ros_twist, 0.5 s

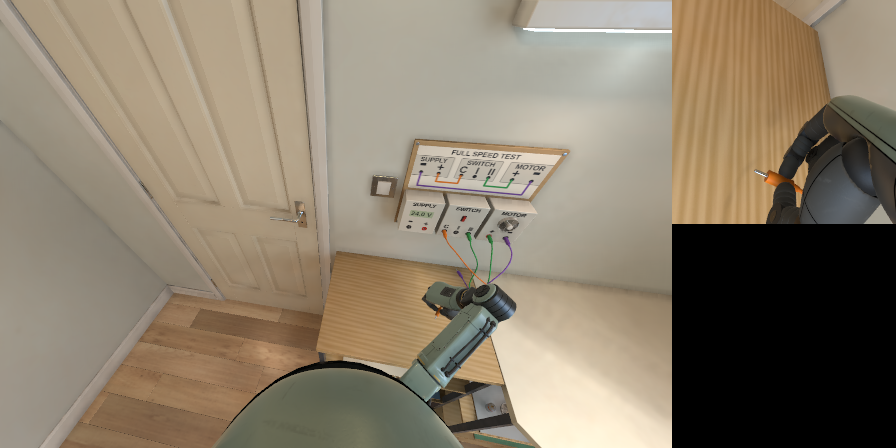R 463 -354 87, 4 -29 -96, 74 65 -17, 0, tips 21 43 128, 26 66 131, 8 54 76, -14 51 68. Base. Camera 112 2 854, 71 1 -70, 2 -100 0

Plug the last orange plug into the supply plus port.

twist: {linear: {x: -0.009, y: 0.026, z: 0.105}, angular: {x: -0.37, y: 0.14, z: -1.24}}
gripper: {position: 0.000}
thumb: {thumb_x: 0.000, thumb_y: 0.000, thumb_z: 0.000}
index: {index_x: 0.000, index_y: 0.000, index_z: 0.000}
middle: {middle_x: 0.000, middle_y: 0.000, middle_z: 0.000}
ring: {ring_x: 0.000, ring_y: 0.000, ring_z: 0.000}
cmd_vel: {linear: {x: 0.000, y: 0.000}, angular: {z: 0.000}}
